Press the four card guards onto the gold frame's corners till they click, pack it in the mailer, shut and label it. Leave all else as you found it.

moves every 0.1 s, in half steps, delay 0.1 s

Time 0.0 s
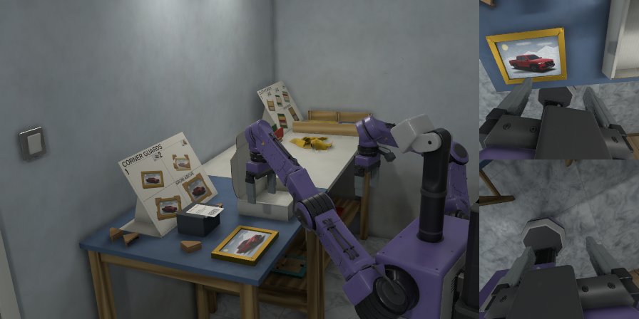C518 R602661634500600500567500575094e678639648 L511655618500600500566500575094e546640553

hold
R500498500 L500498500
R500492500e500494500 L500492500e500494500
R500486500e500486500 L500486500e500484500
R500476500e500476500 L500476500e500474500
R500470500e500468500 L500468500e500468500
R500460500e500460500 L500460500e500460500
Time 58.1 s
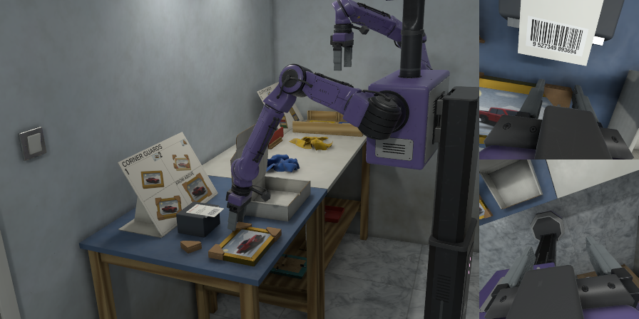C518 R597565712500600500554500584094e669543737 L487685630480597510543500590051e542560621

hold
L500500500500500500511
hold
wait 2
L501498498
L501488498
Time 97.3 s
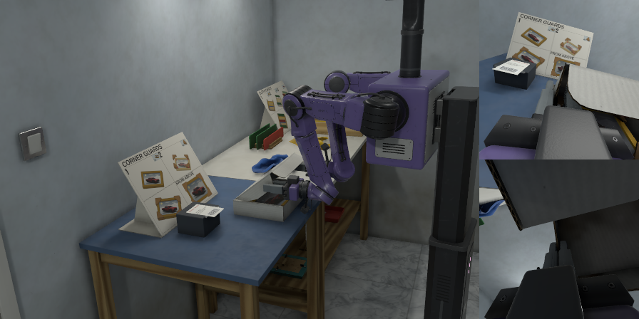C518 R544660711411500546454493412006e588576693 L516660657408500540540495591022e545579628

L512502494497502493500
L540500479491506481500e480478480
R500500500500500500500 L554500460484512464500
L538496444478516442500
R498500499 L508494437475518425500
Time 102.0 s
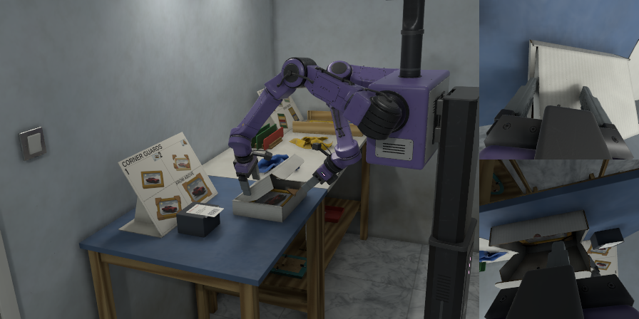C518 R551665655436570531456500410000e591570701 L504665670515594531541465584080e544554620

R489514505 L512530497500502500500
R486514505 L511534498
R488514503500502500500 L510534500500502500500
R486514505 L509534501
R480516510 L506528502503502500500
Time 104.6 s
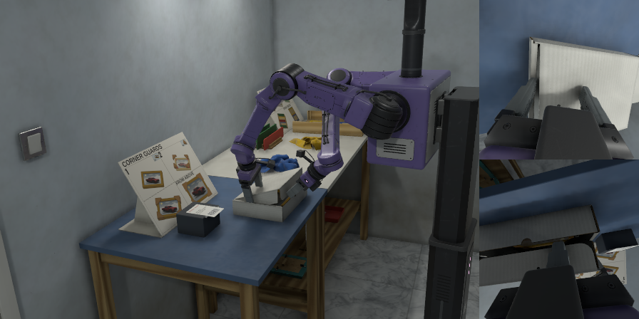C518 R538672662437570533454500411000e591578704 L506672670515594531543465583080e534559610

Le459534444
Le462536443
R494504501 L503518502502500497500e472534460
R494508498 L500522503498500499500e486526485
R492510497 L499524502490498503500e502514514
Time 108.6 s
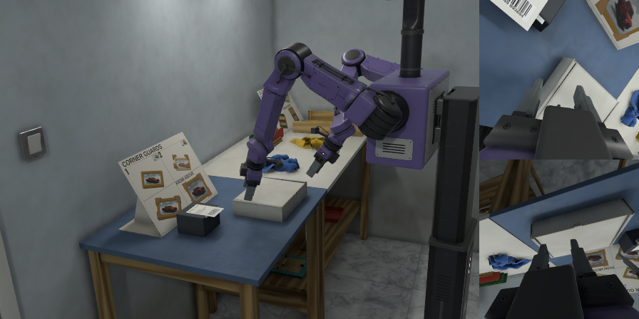C518 R563658683455585526446498416041e612563729 L499665654473589538495459591058e538543603

R567476637481514472500 L457488422559428521500e462518443
R567474637481514472516 L459488421559428521493e462532450
R566474634483514473500 L460488419561428522500
R564476630483514473522 L460488419559430521487
R554480610485512477500 L463490424553436519500
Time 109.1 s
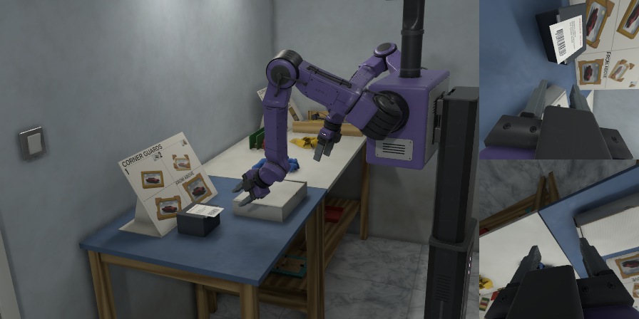C518 R577653713476596517438498422086e648560745 L490663637437561548464423552031e530547590

R541484584488508482500 L468490435544446517500
R524490549494506488500 L482494457529464511500
hold
L496500495
hold
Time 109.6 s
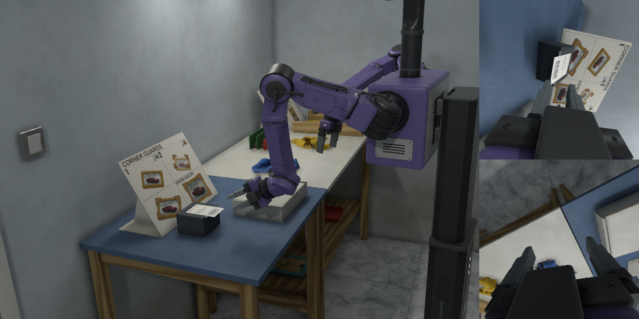C518 R584650727486598511434499425094e664561746 L486661626419544539460410519030e525556585

hold
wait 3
L499500502
hold
hold
hold
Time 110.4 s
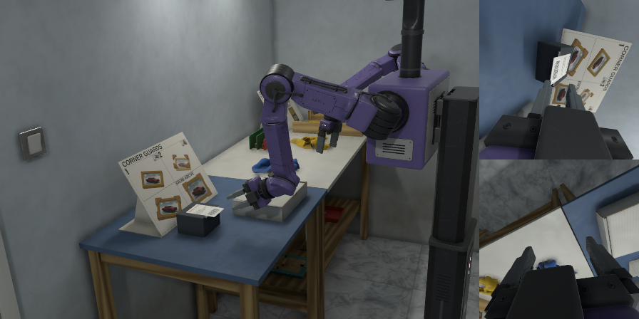C518 R584650727487598511433500425094e663561746 L485662626419544539460410519030e525556585

L484516508506500512500
L467532515511500523497
L454548523515500531500
L451548527515500531500
L460538525512502524500
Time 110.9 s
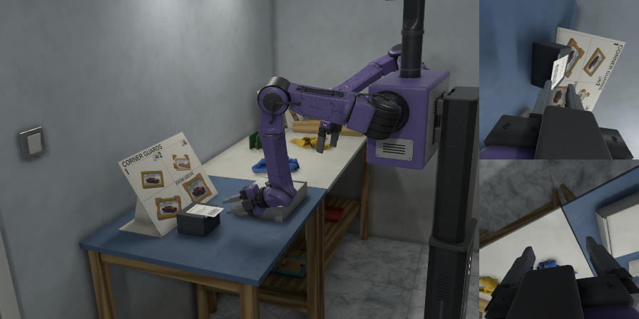C518 R584650727487598511433500425094e663561746 L479667629414531541472405513027e523565590

L467524518508502516500
L471512516
L473508513
L481504509
L489502505
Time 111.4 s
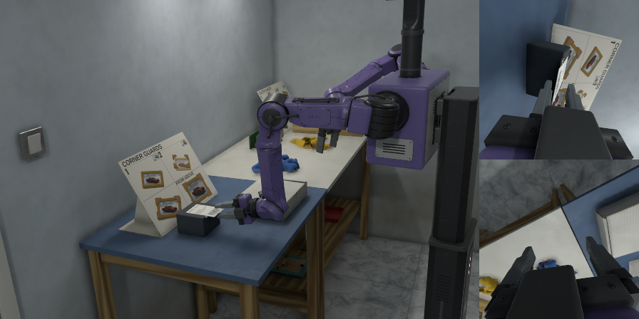C518 R584650727487598511433500425094e663561746 L472672633412521543481402509027e523578594

hold
L500498500500500500473
hold
hold
hold
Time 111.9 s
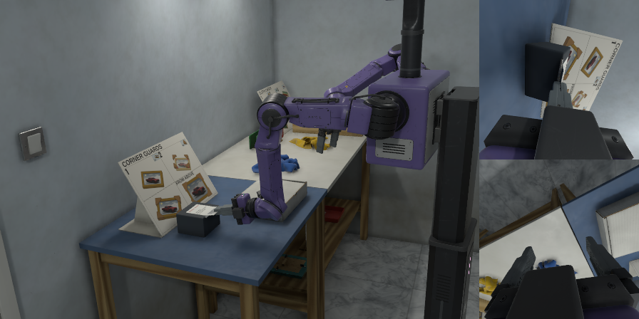C518 R584650727487598511433500425094e663561746 L471672633412521543481402509000e523578594

hold
R500500500
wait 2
L523480489
L542458479
L565432468
L567420469e515420503
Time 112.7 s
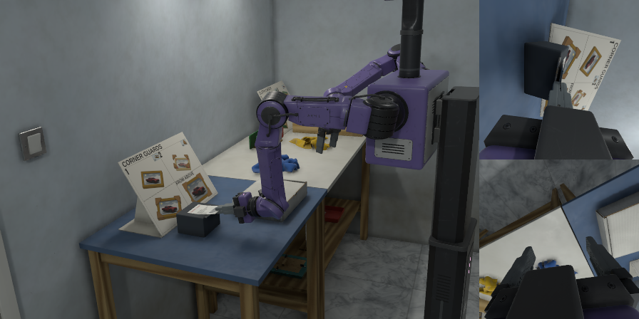C518 R583650727487599511433500425094e663561746 L474669632412521543481402509000e523575593

L569424486e519424508
L567438509500500497500
L567462544496500495500
L565482571496500492500
L566496587496500492500
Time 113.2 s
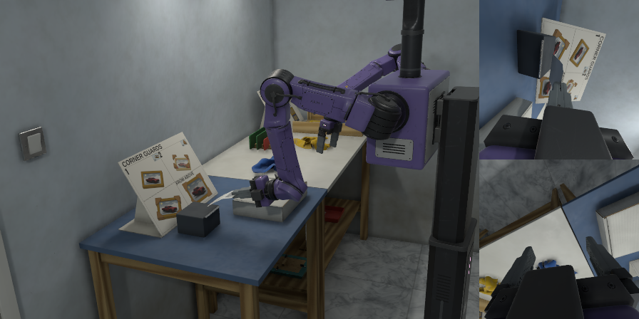C518 R584650727487598511433500425094e663561746 L489655631413523543479403510000e526560595

L565500594496500492500
L565502594496502492500
L565502594494502491500
L564502593495502489500
L565502591495502489500
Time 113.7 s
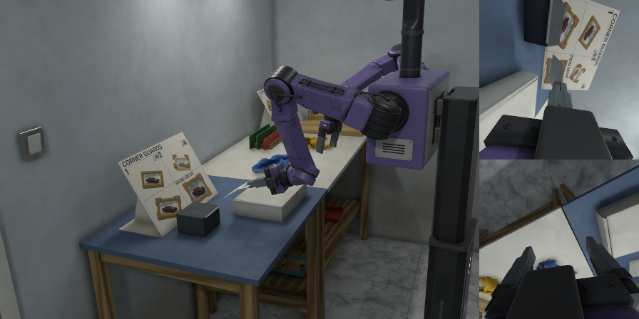C518 R584650727487598511433500425094e663561746 L503654651414530542474404513000e530560604

L565502591497502490500
L567502592494502491500
L565502594494500491500
L564500593494500491500
L558500584497500490500
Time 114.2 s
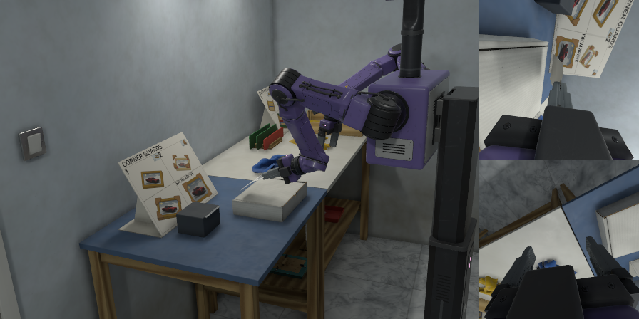C518 R584650727487598511433500425094e663561746 L517655671417537541467407517000e534564613

L550500568497502493500
L531500542499502494500
L515500521
hold
L500500500
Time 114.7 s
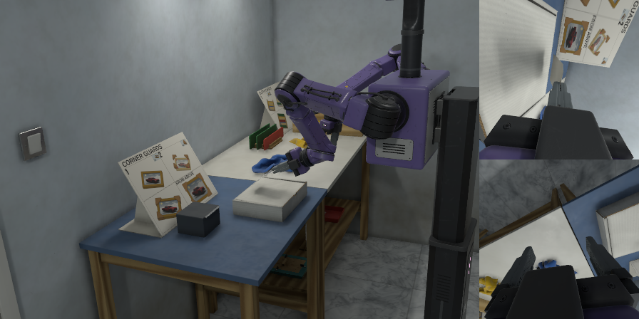C518 R584650727487598511433500425094e663561746 L526655685419542540462409519000e539567619

hold
hold
hold
L501514498
L504530498
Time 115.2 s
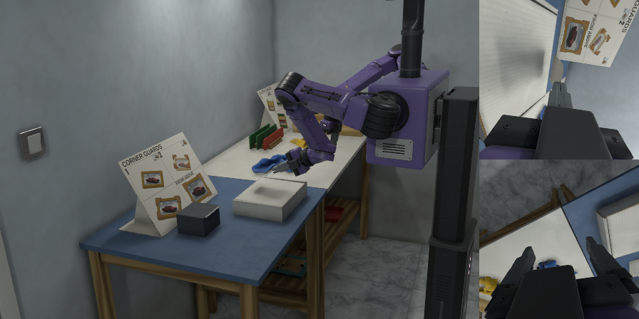C518 R584650727487598511433500425094e663561746 L526655685419542541462409519000e538567619

L507540497
L508542496
L512540494
L516540492
L520538490
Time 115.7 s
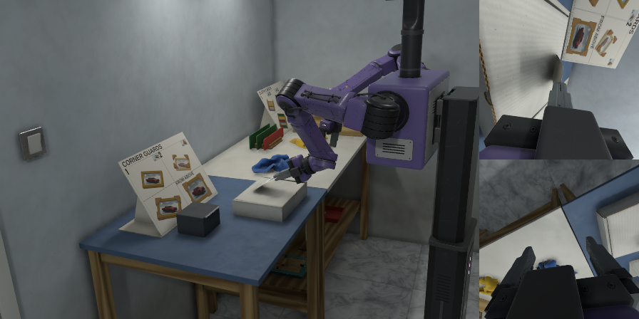C518 R584650727487598511433500425094e663561746 L527663684419542541462409519000e540573622

L520538490
L517538490
L513536492500498500510
L509526494
hold
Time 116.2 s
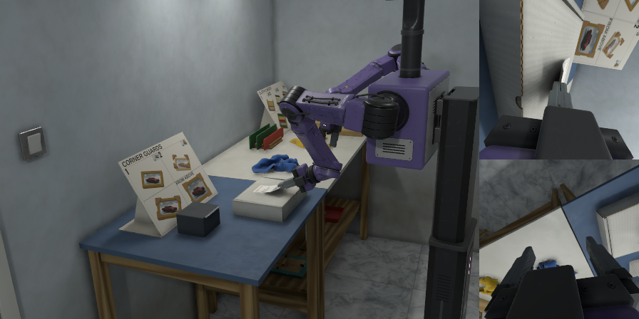C518 R584650727487598511433500425094e663561746 L531672682419542540462409519000e542579625

hold
hold
hold
hold
hold
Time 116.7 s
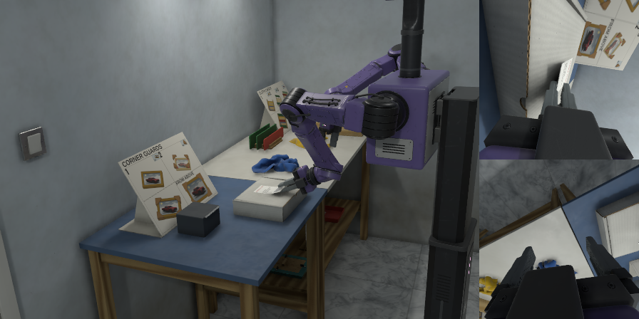C518 R584650727487598511433500425094e663561746 L532673682419542540462409519010e543581626

L501500498
L515494493
L528488485498500499500
L533478482494500491500
L525472486488500479490
